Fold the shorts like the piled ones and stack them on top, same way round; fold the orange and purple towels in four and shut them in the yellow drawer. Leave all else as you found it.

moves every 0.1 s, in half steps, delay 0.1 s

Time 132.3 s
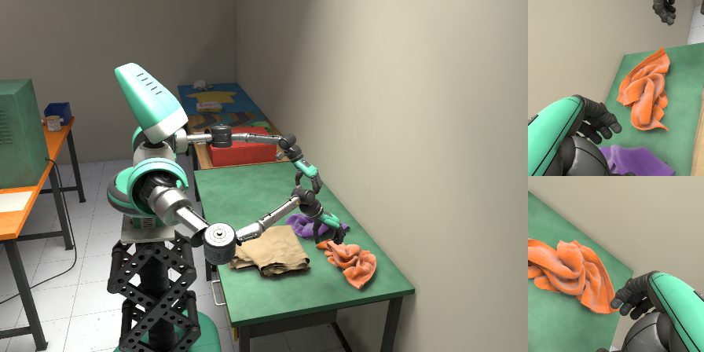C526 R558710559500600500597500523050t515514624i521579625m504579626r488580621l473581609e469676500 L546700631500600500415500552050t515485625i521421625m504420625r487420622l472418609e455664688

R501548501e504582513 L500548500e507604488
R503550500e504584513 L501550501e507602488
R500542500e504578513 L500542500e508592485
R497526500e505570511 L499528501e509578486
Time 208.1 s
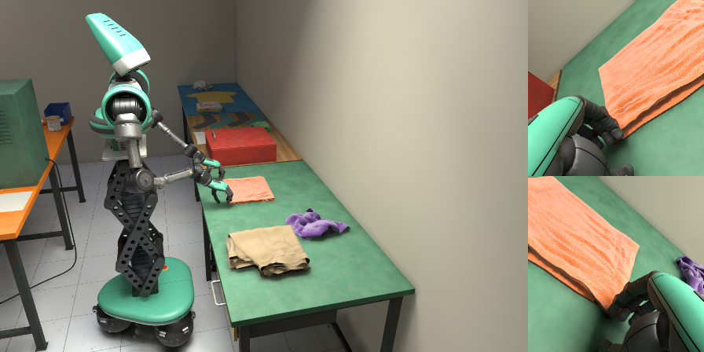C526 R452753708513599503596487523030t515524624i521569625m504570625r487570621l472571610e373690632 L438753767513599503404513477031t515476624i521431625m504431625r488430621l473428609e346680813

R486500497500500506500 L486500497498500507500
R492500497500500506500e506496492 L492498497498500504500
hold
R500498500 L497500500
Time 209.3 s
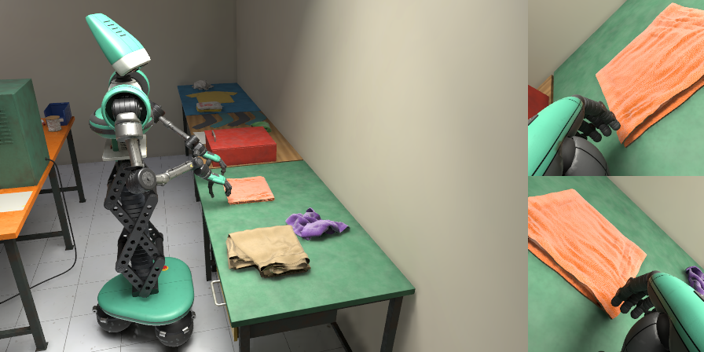C526 R448740711506600502592494539067t515506625i521588625m504588626r487587622l472591609e379686626 L439740769506600501401506490069t515495624i521411625m504411625r488412622l472409608e349672821

R494428525500468503500 L529428514500532503500l500497499
R492430527499468501500 L531430512500532503500
R492430527499466501500l499504499 L532432511500534503500
R493432528500466503500 L532432511500534503500e525450523
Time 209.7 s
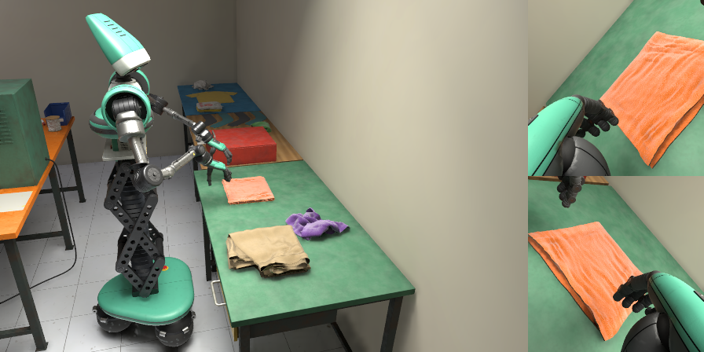C526 R446725717504600502580496560076t515502624i521592625m504592625r487592622l473591609e388681624 L446725772504600500401504515075t515498624i521408625m504408625r488407622l472406607e353662827

R492434529500468503500 L532434511499534501500
R491436531499468501500 L532436511499534501500
R489438529499468501500 L531438509501532501500
R489440532500468503500 L532440508501532501500
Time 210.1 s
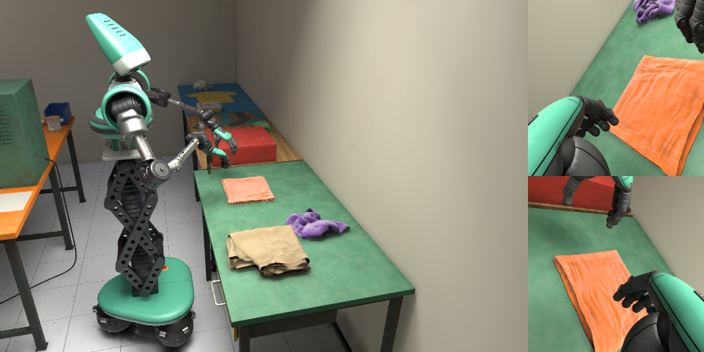C526 R444711723503600501563497578076t515502624i521592625m504592625r487592622l472594607e396677625 L452711774503600500408503539075t515498624i521408625m504408625r488407622l472406607e358654830

R489442535500468503500 L534442507500534503500
R489444535499468501500e543482523 L534444507500534503500
R489446535500468500500 L534446507500534503500
R488450536500468500500 L535450505500534500500
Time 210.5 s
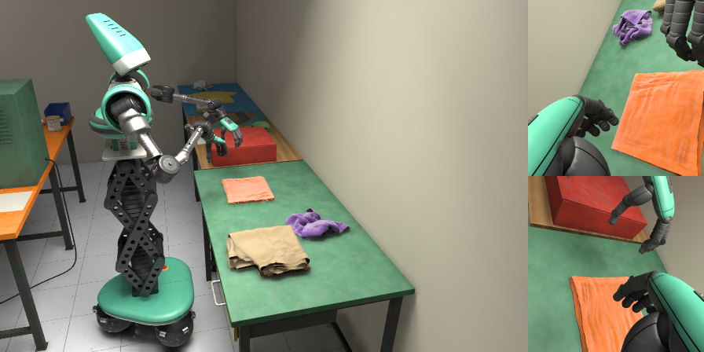C526 R442699730502600501542498591076t515502624i521592625m504592625r487592622l472594607e405674630 L460699776501600500420501560075t515498624i521408625m504408625r488407622l472406607e366649829

R486452538500466503500 L534452504500534500500
R485454539500468503500 L534456504501534501500
R485458539499470501500 L534460504501532501500
R488470531499476501500 L528470501501526501500
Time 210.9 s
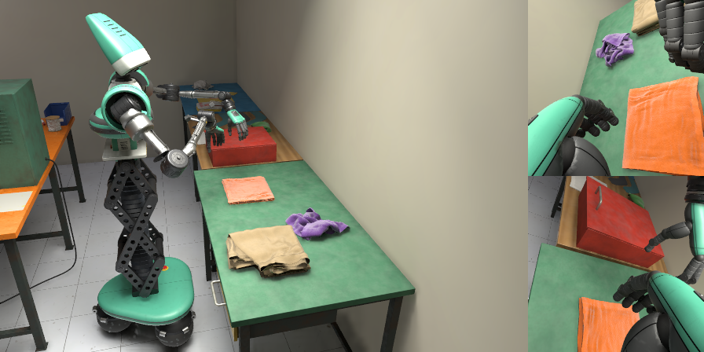C526 R438690739500600500520500598076t515502624i521592625m504592625r487592622l472594607e413671639 L467690776501600500438500578075t515498624i521408625m504408625r488407622l472406607e375647824

R491480522500482500500 L520478501500518500500
R494490511 L508488500500510500500
R497496503500498500500
hold
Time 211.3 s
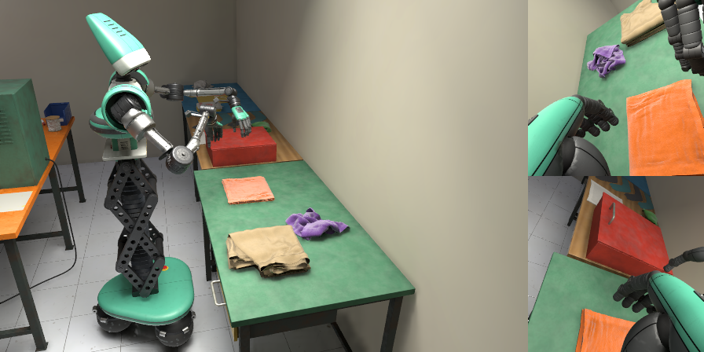C526 R437687742500600500511500599076t515502624i521592625m504592625r487592622l472594607e415670643 L470687777500600500445500584076t515498624i521408625m504408625r488407622l472406607e379645822

hold
L500502500
R501506499e500506500 L500508500e501512499
R501518499e501518499 L500518500e500532494
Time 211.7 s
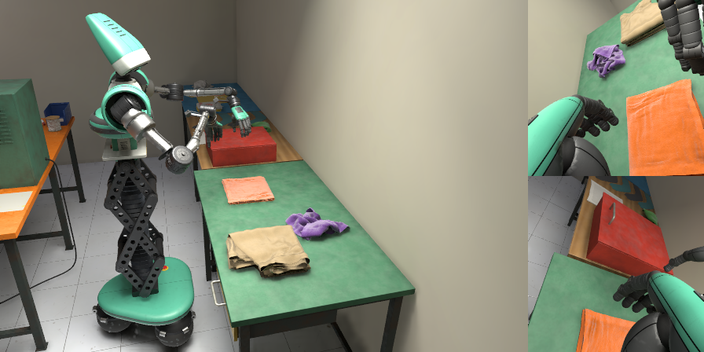C526 R437687742500600500512500599076t515502624i521592625m504592625r487592622l472594607e415670643 L470688777500600500445500584076t515498624i521408625m504408625r488407622l472406607e379646822

R500532500e503532500 L500532500e502552493
R500542500e503542500 L500540500e502562493
R500548500e501548499 L500550500e502566493
R500550500e501548499 L501550499e502564493
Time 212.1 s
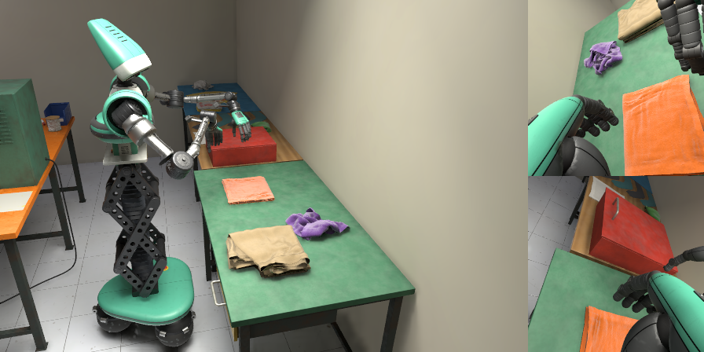C526 R437697742500600500512500599076t515502624i521592625m504592625r487592622l472594607e415679642 L470697777500600500445500583076t515498624i521408625m504408625r488407622l472406607e379659820

R500544500e503546500 L499546499e503558494
R500540500e506542500 L499540499e503554497
R500538500501500501500e506542500 L500538500499500501500e504552499
R500540500e506546500 L500540500e504552499
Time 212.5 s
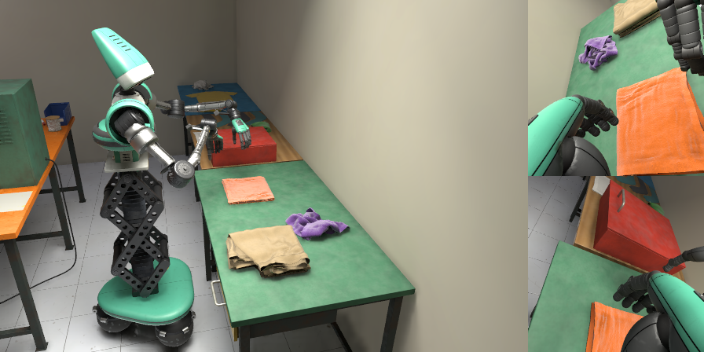C526 R437706742500600500512500599076t515502624i521592625m504592625r487592622l472594607e415688642 L470707776500600500445500583076t515498624i521408625m504408625r488407622l472406607e379671819

R500542500e506546500 L500542500e503554500
R500542500e507546502 L500542500e503554500
R500540500e507546502 L500540500e503554500
R500540500e507546502 L499542499e503554500
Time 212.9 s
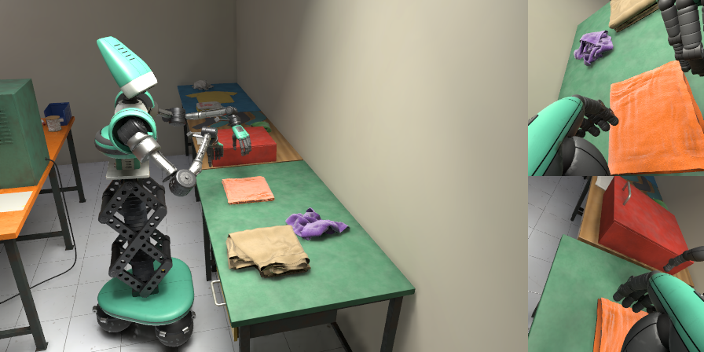C526 R437716742499600500512500599076t515502624i521592625m504592625r487592622l472594607e417699642 L470716777500600499445500583076t515498624i521408625m504408625r488407622l472406607e380683819

R499542499e507546502 L500542500e503554500
R499540499e507546502 L500540500e504554502
R500540500e510546502 L500540500e504556502
R500540500e511546503 L500540500e504556502
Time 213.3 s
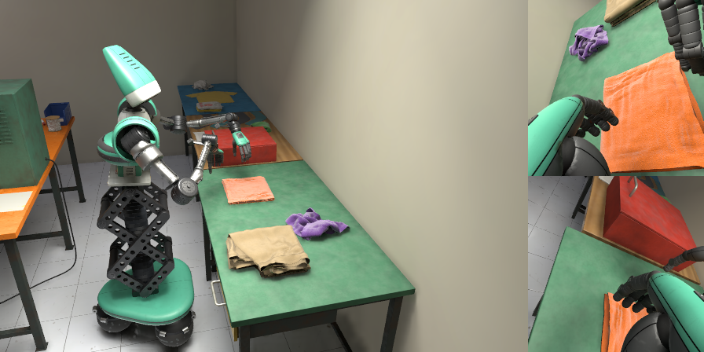C526 R437725742499600500512500599076t515502624i521592625m504592625r487592622l472594607e418709642 L470725777500600499445500583076t515498624i521408625m504408625r488407622l472406607e380695820

R499532501e513546505 L499532499e507554502
R499520501e513534505 L499518499e506544500
Re508516503 L500506500501500499500e503526497
R499500499499500499500 L500498500
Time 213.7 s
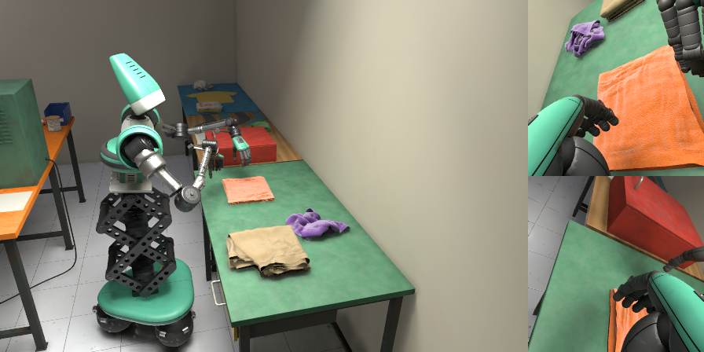C526 R437730742499600500512500599076t515502624i521592625m504592625r487592622l472594607e421716642 L470730777500600500445500583076t515498624i521408625m504408625r488407622l472406607e382704820

hold
hold
hold
hold
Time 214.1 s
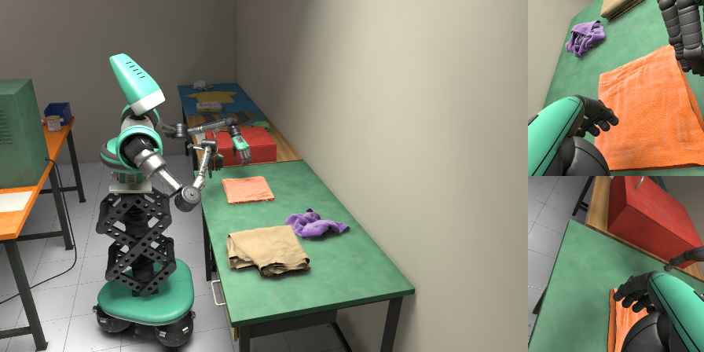C526 R437729742500600500512500599076t515502624i521592625m504592625r487592622l472594607e421716642 L470729776500600500445500583076t515498624i521408625m504408625r488407622l472406607e382704820

B504495500
R500500500 B511484499
B519471498
B526460497
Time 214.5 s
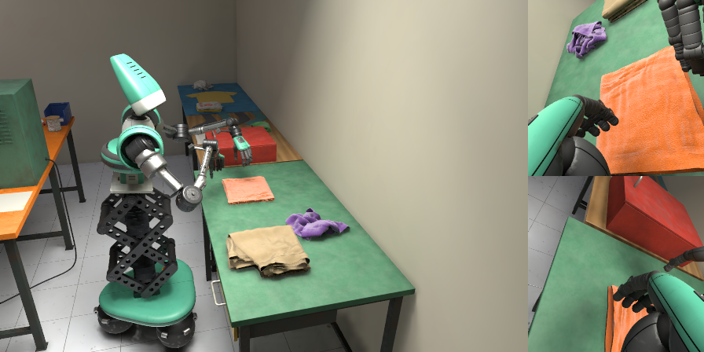C526 R441729738501600499512501599076t515502624i521592625m504592625r487592622l472594607e426716637 L474729772501600499445501584076t515498624i521408625m504408625r488407622l472406607e387704815

B531454496
B532453496
B529457497
B524464498
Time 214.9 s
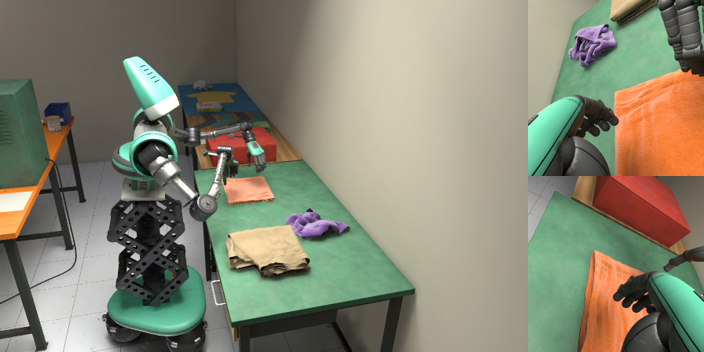C526 R461730719500600500513500599076t515502624i521592625m504592625r487592622l472594607e443716621 L494730753500600500446500584076t515498624i521408625m504408625r488407622l472406607e406704798

B517474498
B508487499
hold
hold
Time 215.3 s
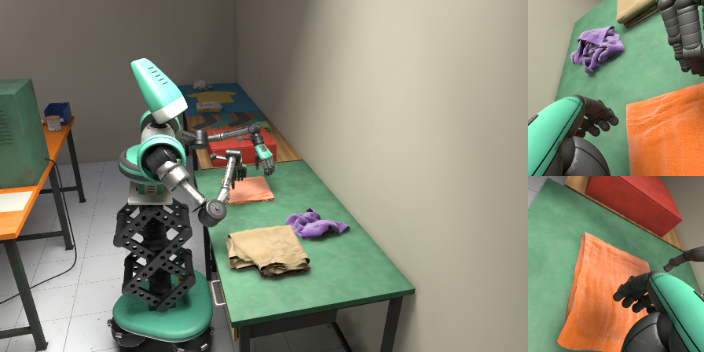C526 R467730713500600500513500599076t515502624i521592625m504592625r487592622l472594607e449716615 L501730747500600500446499584076t515498624i521408625m504408625r488407622l472406607e413704792

hold
hold
hold
hold
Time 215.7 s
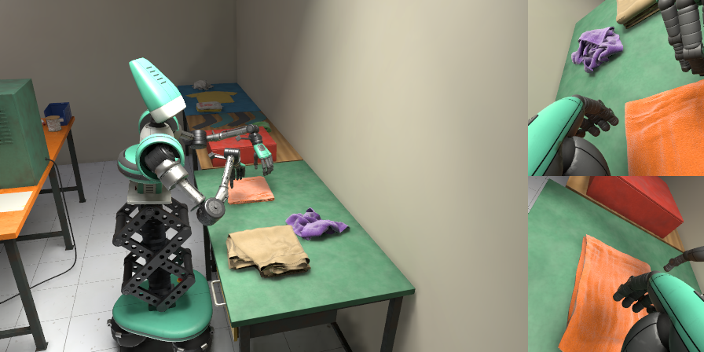C526 R467730714500600500513500599076t515502624i521592625m504592625r487592622l472594607e448716615 L500730748500600500446500584076t515498624i521408625m504408625r488407622l472406607e412704793

hold
hold
R494508517500494500500 L500508503500506500500
R490518534500488500500 L503518503500512500500
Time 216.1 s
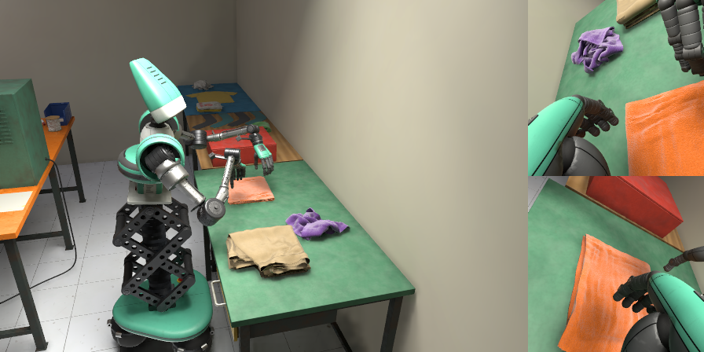C526 R466731716500600500510500599076t515502624i521592625m504592625r487592622l472594607e449716616 L500731748500600500449500586076t515498624i521408625m504408625r488407622l472406607e413704792

R487526551501482499500 L506526503499516499500
R484532559503478500500 L504532504497520500500
R482534563503476500500 L503534506497522500500
R481534564503476500500 L504534507499522499500
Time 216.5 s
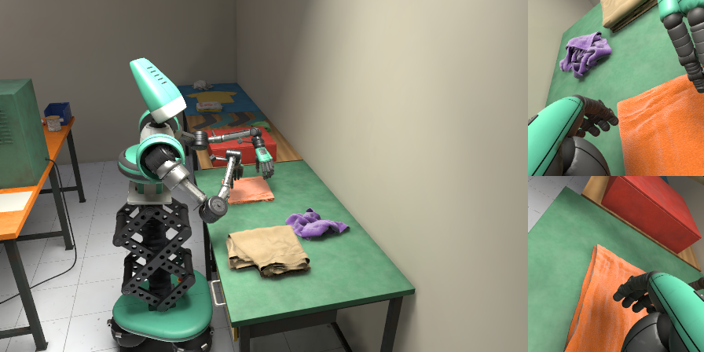C526 R463737727500600501496499600076t515502624i521592625m504592625r487592622l472594607e450718626 L501737749500600499460501592076t515498624i521408625m504408625r488407622l472406607e414705790

R481534564503476500500 L505534506499522499500
R483532560503476500500 L504532504500522500500
R486524549503482500500 L504526504500516500500
R489518532501488499500 L503518503499512499500
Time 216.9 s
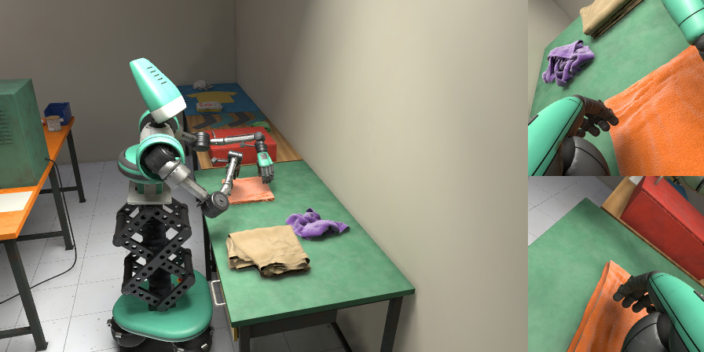C526 R459743740499600502480498598076t515502624i521592625m504592625r487592622l472594607e450718637 L502743750500600498474502597076t515498624i521408625m504408625r488407622l472406607e417705787

R494508517501494499500
hold
hold
hold
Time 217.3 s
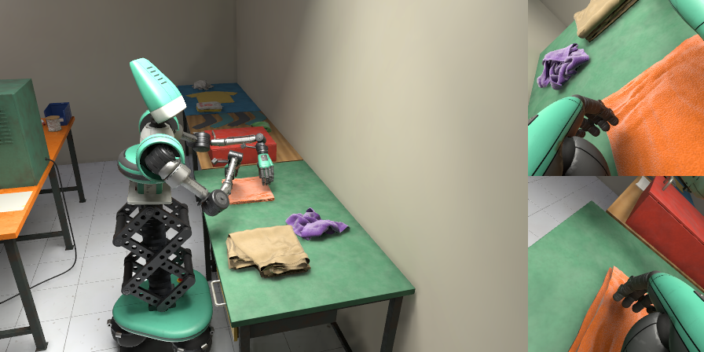C526 R458744742500600502477498597076t515502624i521592625m504592625r487592622l472594607e450718639 L502744750501600497477503597076t515498624i521408625m504408625r488407622l472406607e418705786

hold
hold
R500506500 L500506500
R500512500 L500512500
R499520499 L499520499
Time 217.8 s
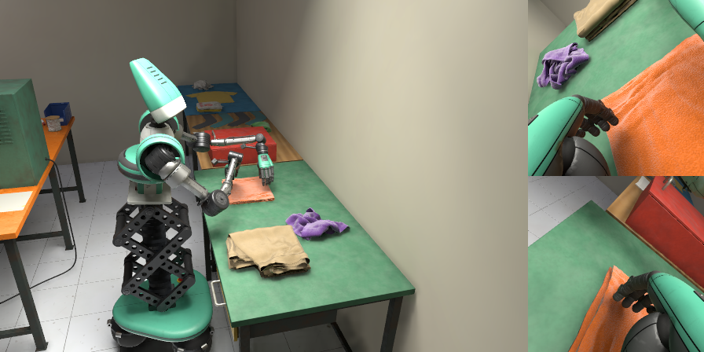C526 R459746742500600502477498597076t515502624i521592625m504592625r487592622l472594607e450719639 L502746750501600498477503597076t515498624i521408625m504408625r488407622l472406607e417706786

R499522499 L499522499
R500524500 L500524500
R500522500 L500524500
R500524500 L500524500
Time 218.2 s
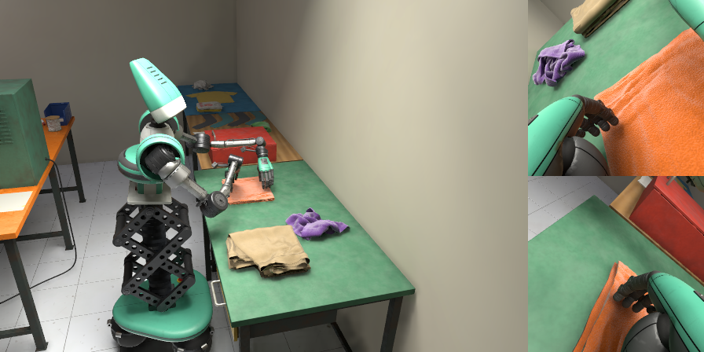C526 R459751742500600502477498597076t515502624i521592625m504592625r487592622l472594607e448720638 L502751750501600497477503597076t515498624i521408625m504408625r488407622l472406607e417707785

R500524500 L500522500
R500518500 L500516500
R499512499 L500512500
hold
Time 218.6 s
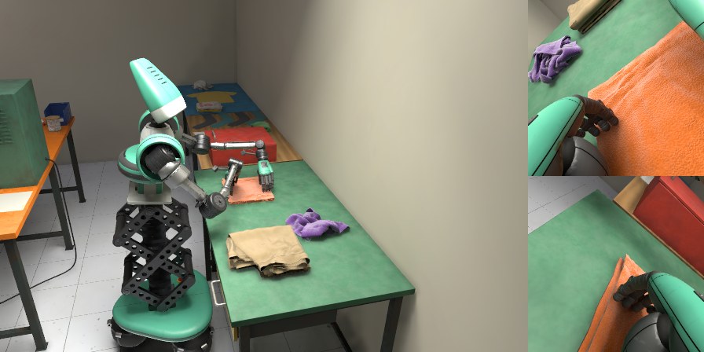C526 R459755742500600502477498597076t514502624i521593625m504592625r487592622l472594607e447721638 L502755750501600497477503597076t515498624i521408625m504408625r488407622l472406607e417708784

hold
hold
Rt501503500i500497500m500497500r500497500l500499500 Lt500495500i500503500m500503500r500503500l500508502
R500504500t501505500i500495500m500495500r500495500l500497501 Lt500492500i500506500m500505500r500505500l500510502
Ri500495500r500495500l500495502 L500504500r500505500l500509501
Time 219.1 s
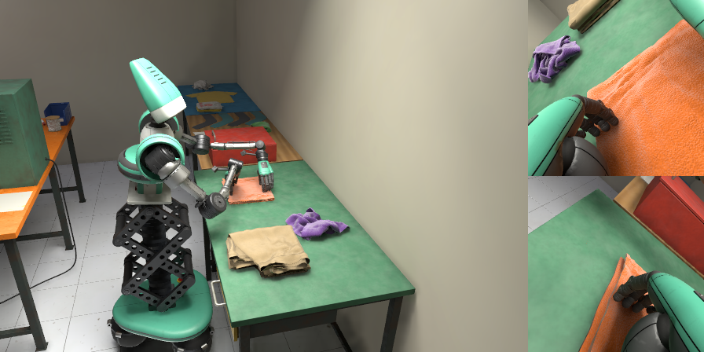C526 R459755742500600502477498597073t514503624i521591625m504590625r487590622l472593608e447721638 L502755750501600498477503597071t515496624i521410625m504410625r488410622l472413609e417708784

Rt501506500i500495500m500495500r500495500l500491501 Lt500493500i500506500m500505500r500505500l500506500
R500504500i500494500m500495500r500495500 Lt500494500i500506500m500505500r500505500l500505500
Rt500506500m500495500r500495500 Lt500494500i500506500m500505500r500505500l500506500
Rt500506500i500495500m500495500r500495500l500496500 Lt500494500i500506500m500505500r500505500l500506500
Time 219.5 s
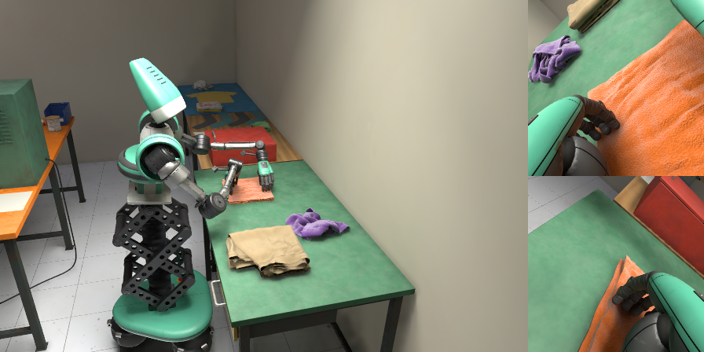C526 R458755742500600502477498597064t515506624i521585625m504585625r487584622l472583609e447721638 L502755750501600498477503597059t515490624i521416625m504415625r488416622l472420609e417708784

Rt500506500i500495500m500495500r500495500l500494500 Li500505500m500505500r500505500l500505500
Rt500506500i500495500m500495500r500495500l500494500 Lt500495500i500505500m500505500r500505500l500506500
Rt500506500i500495500m500495500r500495500l500495500 Li500505500m500505500r500505500l500506500
Ri500495500m500495500r500495500l500494500 Lt500495500i500505500m499504500r500505500l500505500
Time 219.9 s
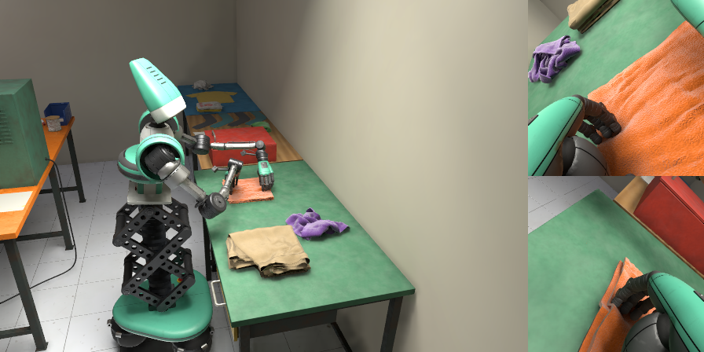C526 R458755742500600502477498597055t514510624i521581625m504580625r487578622l472577609e447721638 L502755750501600498477503597050t515486624i521421625m505420625r488422622l472428609e417708784

Rt501506500i500495500m500495500r500495500l500494500 Li500505500m499504500r500505500l500505500
Ri500495500m500495500r500495500l500495500 Lt500495500i500505500m500504500r500505500l500505500
Rt501505500i500495500m500495500r500495500l500495500 Lt500495500i500505500m500504500r500505500l500505500
Rt500505500i500495500m500495500r500495500l500495500 Li500505500m500504500r500505500l501505500
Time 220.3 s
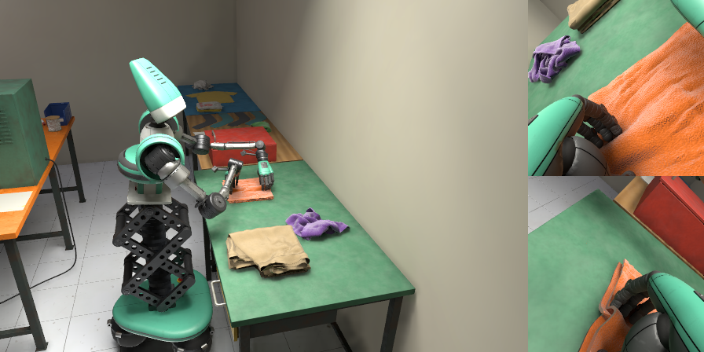C526 R458755742500600502477498597047t515514624i521575625m504575625r487572622l472570609e447721638 L502755750501600498477503597042t515483624i521426625m504425625r488428622l472434609e417708784

Rt500505500i500495500m500495500r500495500l500495500 Lt500495500i500505500m500504500r500505500l501505500
Rt500506500i500495500m500495500r500495500l501495500 Li500505500m500504500r500505500l500505500
Ri500495500m500495500r500495500l501495500 Lt500495500i501505500m500504500r500505500l500505500
Rt500506500i500495500m500495500r500495500l500495500 Lt500495501i501506500m500504501r500505500l500505500
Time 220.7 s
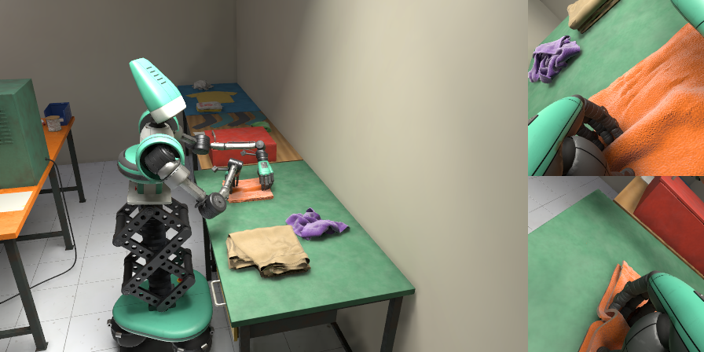C526 R458755742500600502477498597038t515517624i521570625m504570625r487565622l473564609e447721638 L502755750501600498477503597035t515480624i521431626m504430625r488434622l472440609e417708784

Rt500506500i500495500m500495500r500495500l500495500 Li500506500m500504501r500505500l500505500
Rt500506500i500495500m500495500r500495500l500495500 Lt500494500i500506500m500504501r500505500l500505500
Rt501506500i500494500m500495500r500495500l500495500 Lt500492500i500507500m500505500r500506500l500505500
Rt501507500i500494500m500494500r500495500l500495500 Lt500491499i500507499m500506499r500506500l500505500
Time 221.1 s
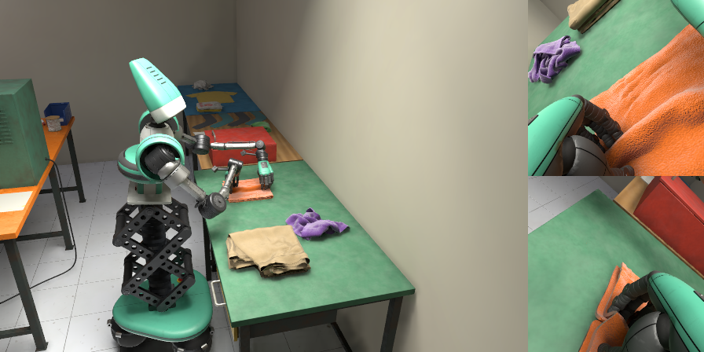C526 R458755742500600502477498597029t514521625i521565626m504565626r487560622l472557609e447721638 L502755750501600498477503597025t515476625i521437626m504435626r488440622l472446609e417708784

Rt501507500i500494500m500494500r500494500l500495500 Lt500492499i500508499m500506499r500506500l500505500
Rt501508500i500493500m500494500r500494500l500495500 Lt500491499i500507499m500505500r500506500
Rt501508499i500493499m500494499r500494500l500495500 Li500506500m500504501r500506499
Rt501509499i500492499m500493499r500494500 Lt500493499i500507499m500504500r500507499
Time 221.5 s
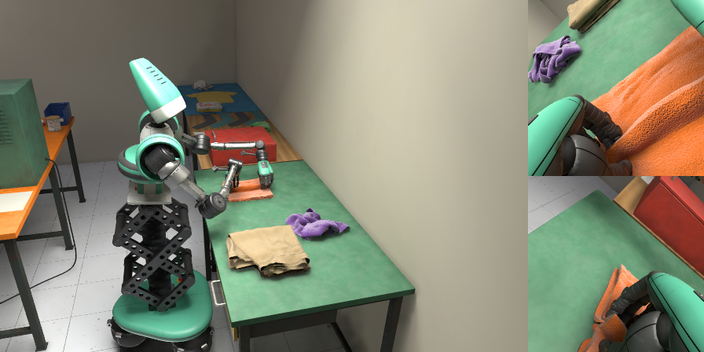C526 R458755742500600502477498597018t514526625i521559626m504559626r487553622l472551609e447721638 L502755750501600498477503597013t515470625i521442626m504441625r487446622l472451609e417708784

Rt501509499i500492499m500494499r500494499 Li500508499m500505500r500507499
Rm500494500 Lt500497500i500508499m500506500
Rt501502500i500493499m500494500 Lt500497499i499503499
Rm501494500 Lm500506499
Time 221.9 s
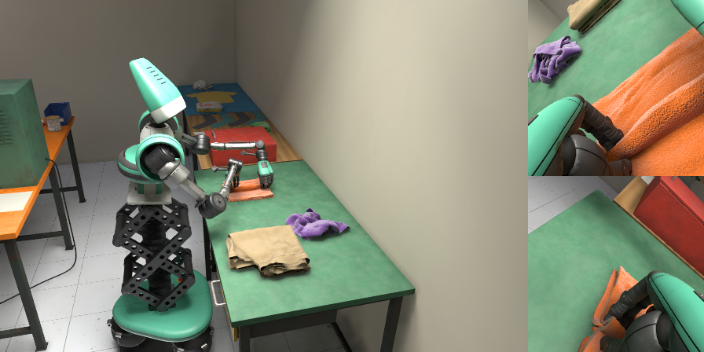C526 R458755742500600502477498597011t514528625i521555626m503554626r487548622l472549609e447721638 L502755750501600497477503597010t515471625i522446627m504446626r487451622l472451609e417708784

Ri500497499m501493499 L499506501501500501500m500507499
Rt501514497i499493498m501496498 Lm500507499
Rt503528492i498486495m500493496 Lt502482496i499510497m500504498
Rt505540484i498480491m501490494 Lt503468489i499517493m501507495
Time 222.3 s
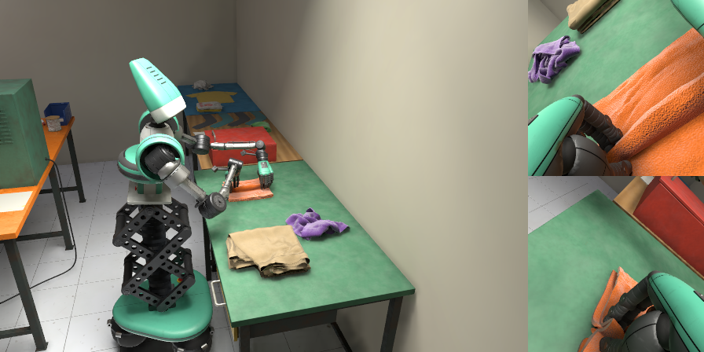C526 R458754742500600502477498597006t514530625i521552626m504551626r487548621l472549609e447721638 L502755750501600498477502597007t514470625i521447626m504449626r487452622l472451609e417708784

Rt505542480i498477489m501488493 Lt505458481i498522490m501510493
Li498522490
L500504503
Rt506540481i498477489m500487493 Lm502512494
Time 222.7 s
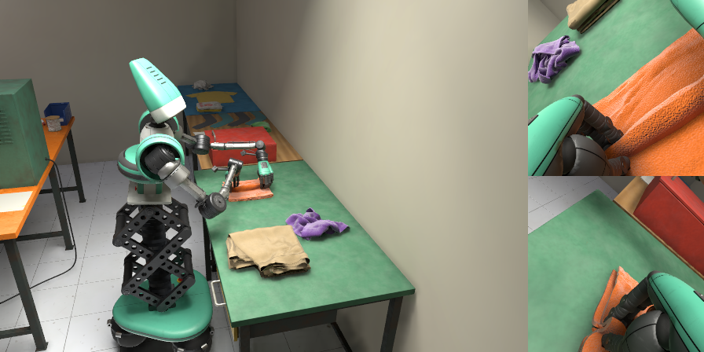C526 R458754742500600502477498597005t514532625i520552626m505552626r487548622l472549609e447721638 L502755750501600498477502597004t514467624i521448626m502448626r487451622l472451609e417708784

Lt506461481i498523489
hold
Rt506541481i497476489 Lm504513494
hold
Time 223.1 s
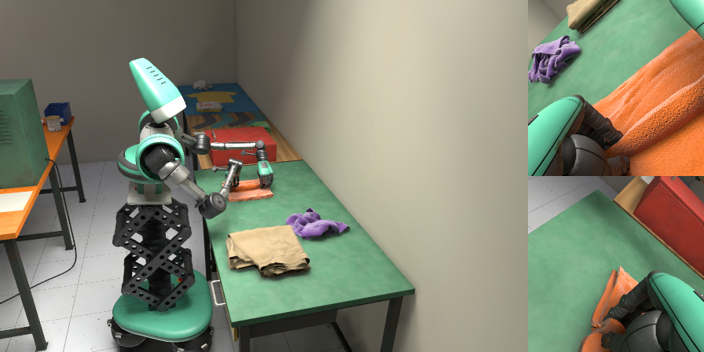C526 R458754742500600502477498597004t514532625i522552626m502551626r487548622l472549609e447721638 L502755750501600498477502597003t514467625i521448626m502449626r487451622l472451609e417708784

Rm503487494 Lt506460481
hold
Rt506542480m503486493 Li497523489
Ri497476488
Li497524489m503514493
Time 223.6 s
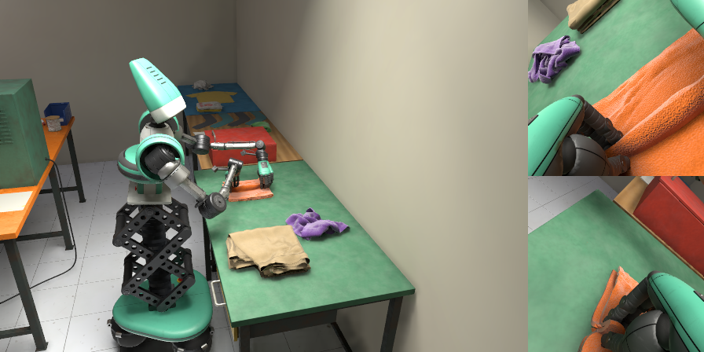C526 R459754742500600502477498597004t515532625i521552626m504551627r487548622l472549609e447721638 L502755750501600498477502597003t515467625i522448626m502449626r487451622l472451609e417708784

hold
hold
Lt506458480i497523489
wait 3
Lm504514493
hold
L500506503
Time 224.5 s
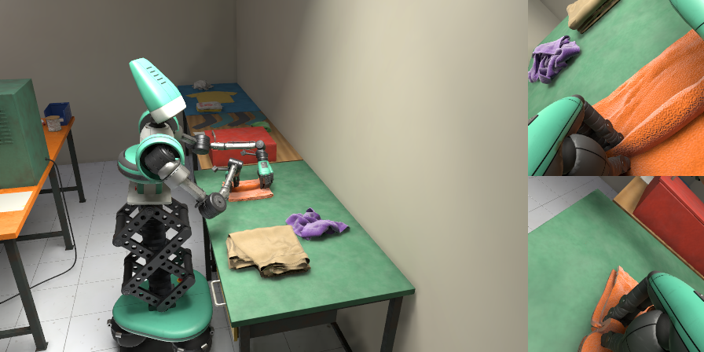C526 R459754742500600502477498597004t515533625i522552626m504551627r487548622l472549609e447721638 L502754750501600498477502597003t514467625i522449626m502449627r487452622l472451609e417708784

hold
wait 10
R499494499 L500494503
R497480500 L500480503
R499464501 L500464503
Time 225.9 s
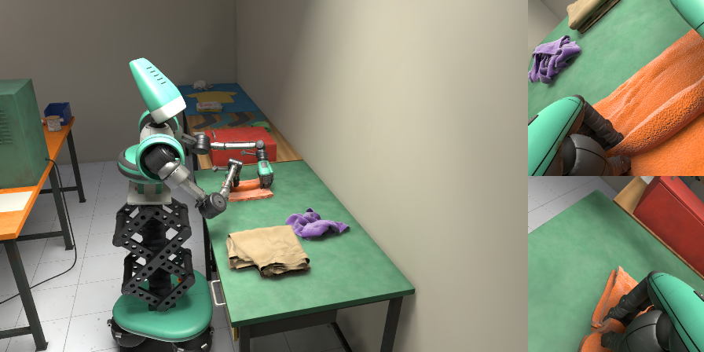C526 R459753742500600502477498597004t515533625i522552626m504552627r487548622l472549609e448721638 L502754750501600498477502597003t515467625i522449626m503449627r487452622l472451609e417708785

R499452501 L499452501
R499450499 L497448500
R499450499 L499450499
R499452499 L499452499
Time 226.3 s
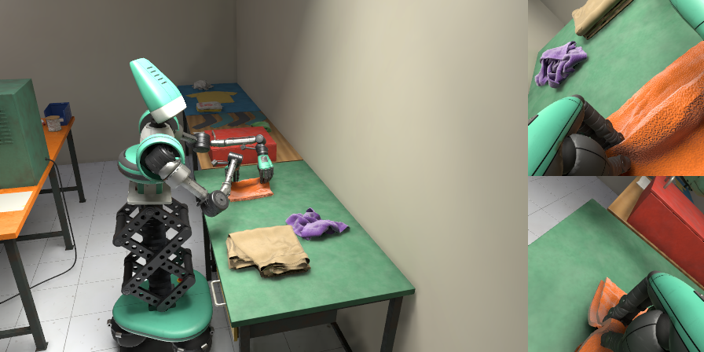C526 R458744742500600502477498597004t515533625i522552626m504552627r487548622l472549609e450718639 L502744750501600498477502597003t515467625i522449626m503449627r487452622l472451609e418705787

R499454501 L499454499
R499454499 L499454499
R497452494 L499452496
R499450487 L498450489
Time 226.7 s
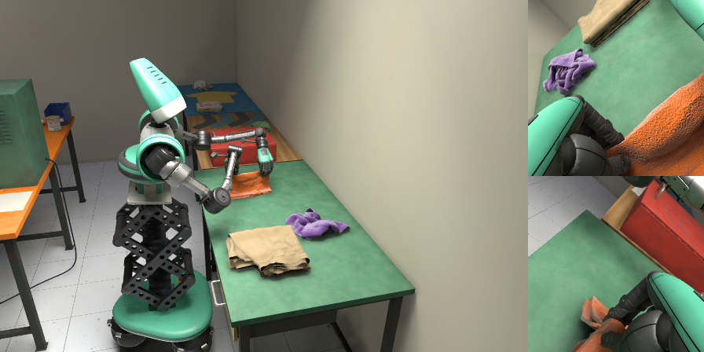C526 R458734742500600502477498597004t515533625i522552626m504552627r487548622l472549609e453715640 L502734750501600498477502597003t515467625i522449626m503449627r487452622l472451609e419702788

R499450479 L498450480e510480505
R501452472 L499452473
R500460470 L500458470
R500474467 L501474469
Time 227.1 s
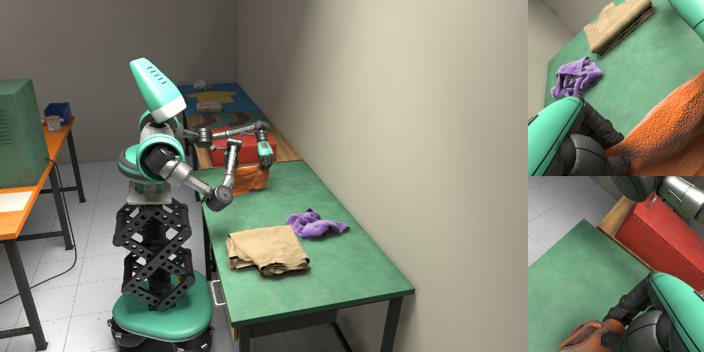C526 R458723737500600502477498597004t515533625i522552626m504552627r487548622l472549609e455712638 L501723746501600498477502597003t515467625i522449626m503449627r487452622l472451609e421699788

R501488466 L501488469
R503496465 L501496466
R503498465 L503498465
R503500462 L504500461
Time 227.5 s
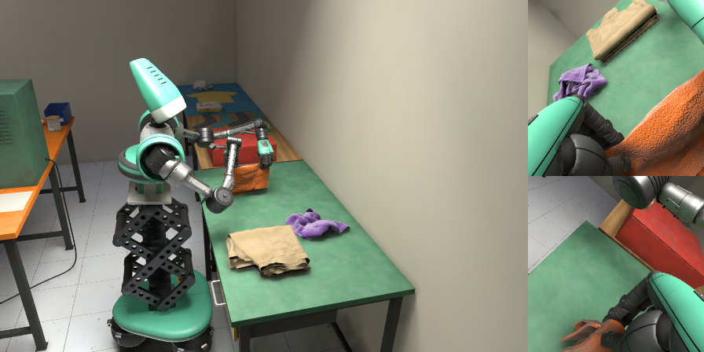C526 R458721729500600502477498597004t515533625i522552626m504552627r487548622l472549609e455713632 L502721739501600498477502597003t515467625i522449626m503449627r487452622l472451609e423699785

R503500459 L504500458
R504502455 L504500455
R504504452 L504502452
R506504451 L506504451
